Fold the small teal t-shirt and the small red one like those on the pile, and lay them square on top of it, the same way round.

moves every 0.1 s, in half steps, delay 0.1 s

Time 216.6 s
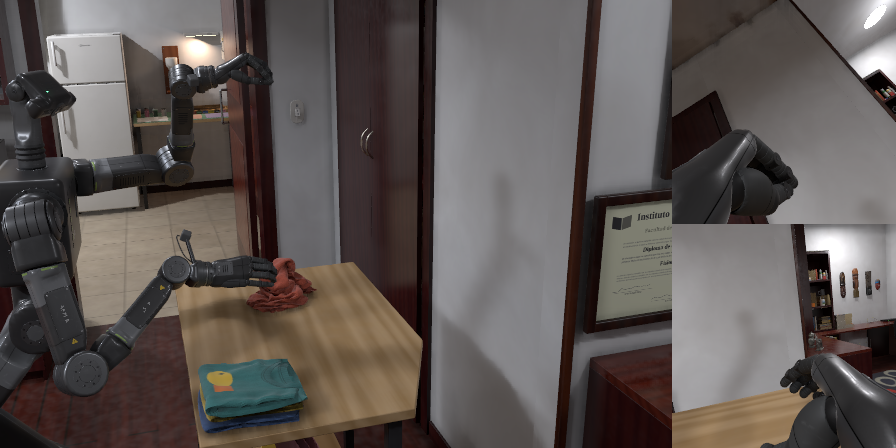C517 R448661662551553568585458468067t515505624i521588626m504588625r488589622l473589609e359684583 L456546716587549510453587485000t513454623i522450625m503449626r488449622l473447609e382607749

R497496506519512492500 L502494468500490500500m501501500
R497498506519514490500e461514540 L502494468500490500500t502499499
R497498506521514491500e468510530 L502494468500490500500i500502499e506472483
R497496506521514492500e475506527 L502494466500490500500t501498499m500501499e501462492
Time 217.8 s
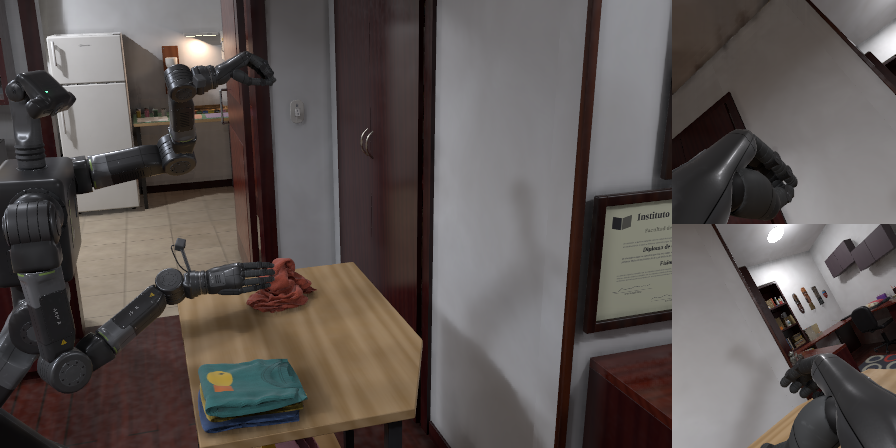C517 R449659665572521566569464437067t515505624i521588626m504588625r488589622l473589609e345688599 L458544701584549524456587477000t513456623i522449626m504449626r488449622l473447609e387597736

Lm500502499
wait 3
L500498502
hold
hold
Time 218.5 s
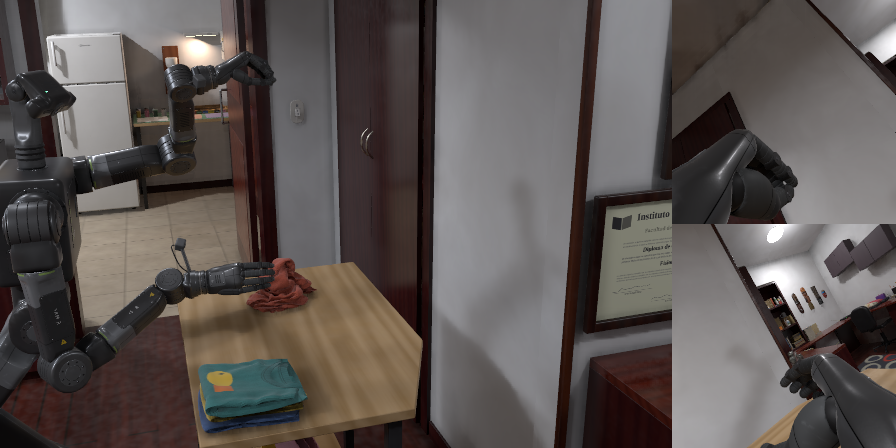C517 R449659665572521566569464437067t515505624i521588626m504588625r488589622l473589609e345688599 L459544701584549524456587477000t513456623i522449626m504449625r488449622l473447609e387597736

hold
B503503500
B513510500
B526519500
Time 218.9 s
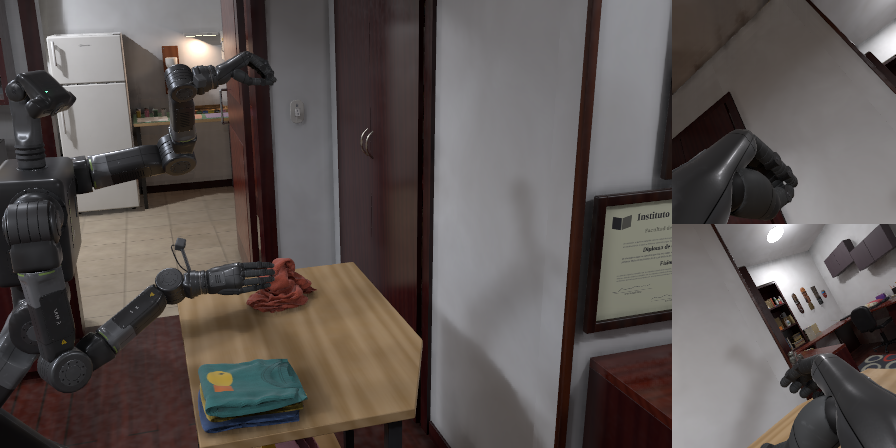C517 R449659666572521566569464437067t515505624i521588626m504588625r488589622l473589609e347688601 L459543701584549524456587477000t513456623i522449626m504449625r488449622l473447609e388597739

B534526500
B536528499
B532524499
B520515500
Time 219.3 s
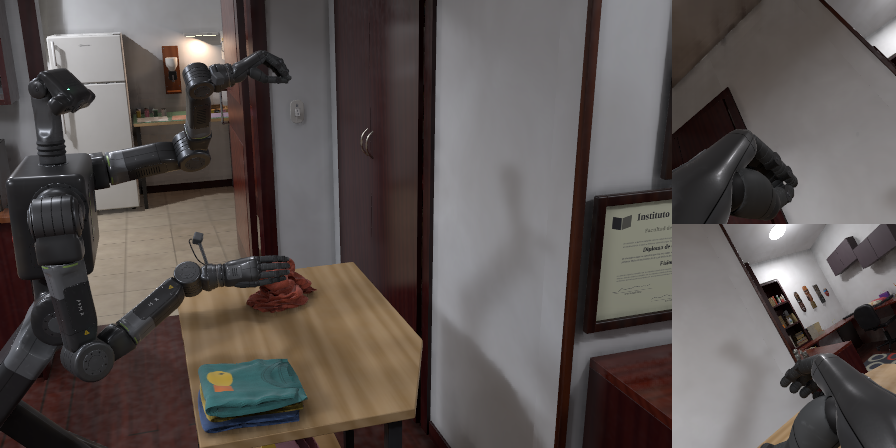C517 R461659681572522566569464437067t515505624i521588626m504588625r488589622l473589609e358688616 L471545718583550524455586476000t513456623i522449626m504449625r488449622l473447609e400597753

hold
hold
hold
L502500502
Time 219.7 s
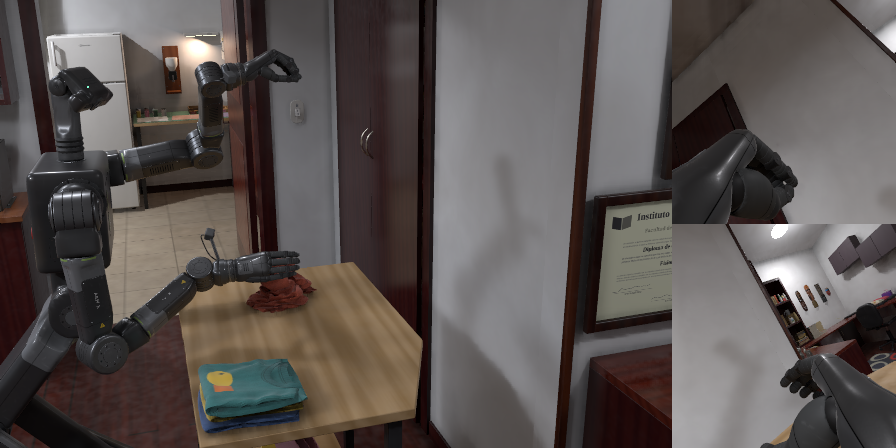C517 R462658683572521566569464437067t515505624i521588626m504588625r488589622l473589609e359688616 L472543718584549524456587477000t513456623i522449626m504449625r488449622l473447609e401596754

hold
hold
hold
hold
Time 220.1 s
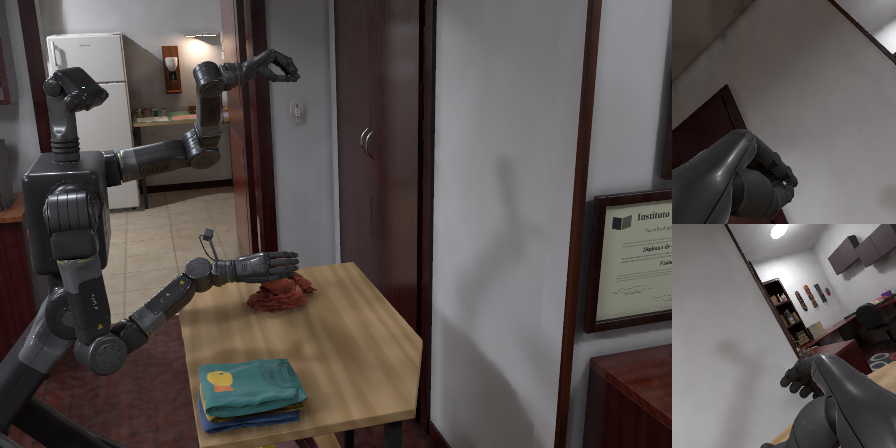C517 R463659684572521566569464437067t515505624i521588626m504588625r488589622l473589609e360688617 L473544720584549524456587477000t513456623i522449626m504449625r488449622l473447609e401597755

Li500502499
hold
L498500502
L501526508497494506500t501504500i500495501m500496500r499494501l498495501
